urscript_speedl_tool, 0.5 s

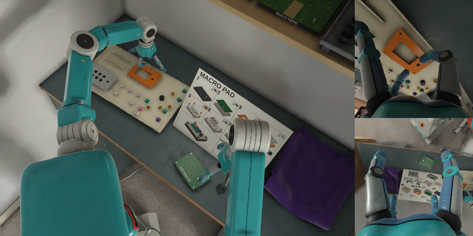R 163 772 269, 0 100 0, -26 0 97, 126, tips 0 -73 123, 72 0 123, 0 72 123, -72 0 123. L -92 1140 913, -2 100 0, 55 1 84, 33, tips 0 23 111, 95 0 110, 0 -23 111, -95 0 110. Base. Camera 1245, 3 88 48, 100 -4 0

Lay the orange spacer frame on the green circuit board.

speedl(in_tool([0.000, 0.000, 0.000, 0.00, 0.00, 0.00]), a=5) # right
rq_move(0) # right
set_thumb([0.000, 0.000, 0.000]) # right
set_index([0.000, 0.000, 0.000]) # right
set_middle([0.000, 0.000, 0.000]) # right
set_ring([0.000, 0.000, 0.000]) # right
speedl(in_tool([-0.011, 0.012, 0.094, -0.03, -0.03, 0.00]), a=5) # left
rq_move(188) # left
set_thumb([0.000, 0.000, 0.000]) # left
set_index([0.000, 0.000, 0.000]) # left
set_middle([0.000, 0.000, 0.000]) # left
set_ring([0.000, 0.000, 0.000]) # left
set_base([0.000, 0.000, 0.000])
